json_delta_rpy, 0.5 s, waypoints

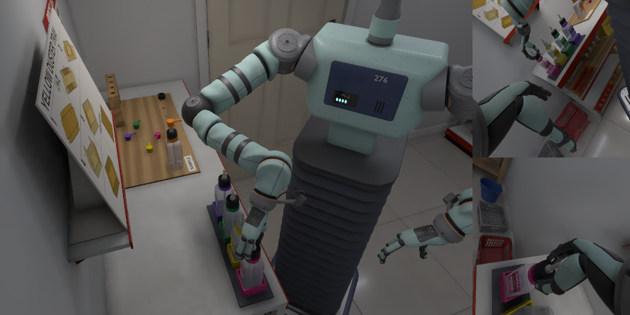R 478 -112 172, 0 0 -100, 99 -12 0, 40, tips 12 13 104, 18 66 105, 3 66 105. L 337 211 182, 0 0 -100, -50 87 0, 81, tips 13 10 103, 18 -89 104, 3 -90 105. Base. Camera 934 70 879, -68 -34 -65, -46 89 1

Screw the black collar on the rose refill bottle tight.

{"right": {"position": {"x": -0.2, "y": 0.0, "z": 0.0}, "rotation": {"roll": 0.5, "pitch": 0.0, "yaw": 54.7}, "grip": 0.50, "thumb": {"thumb_x": 0.1, "thumb_y": -0.1, "thumb_z": 0.0}, "index": {"index_x": -1.0, "index_y": -0.1, "index_z": 0.0}, "middle": {"middle_x": 0.0, "middle_y": 0.6, "middle_z": 0.0}}, "left": {"position": {"x": 0.0, "y": -0.6, "z": 0.0}, "rotation": {"roll": 0.0, "pitch": 0.1, "yaw": 0.0}}, "base": {"forward": -0.1, "left": -0.1, "turn_left": 0.0}}
